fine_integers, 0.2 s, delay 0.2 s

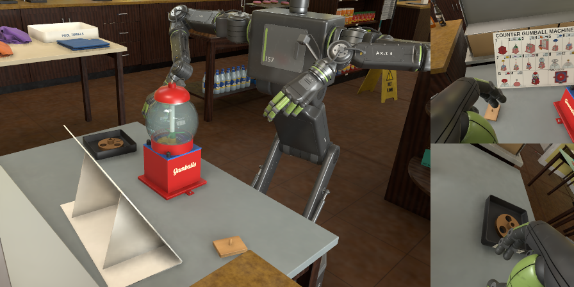R 285 -422 129, 0 1 -100, 76 -65 -1, 37, tips 15 21 124, 24 72 125, 6 73 125, -10 40 66, -22 39 60. L 379 145 342, -1 -51 -86, -100 0 1, 70, tips 15 -5 125, 24 -89 125, 6 -90 125, -10 -41 66, -21 -39 60. Base. Camera 1319 616 722, -73 -53 -43, -60 80 5
28463,-42234,12855,-28393,-13091,-46,3661,1490,2074,12402,2405,7211,12516,592,7258,12520,-989,4040,6590,-2150,3928,5969,37878,14521,34174,19194,-19199,5135,6963,1505,-451,12462,2382,-8879,12526,598,-8950,12512,-978,-4065,6639,-2101,-3888,5953,0,0,0

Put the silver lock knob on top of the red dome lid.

24599,-45175,6390,-28784,-12092,205,3689,1493,2055,12398,2392,7246,12515,594,7253,12523,-991,4046,6517,-2113,3940,5918,37900,14505,34148,19193,-19196,5135,6945,1532,-465,12459,2338,-8781,12538,596,-8967,12514,-981,-4068,6644,-2160,-3858,5964,21,-13,-2
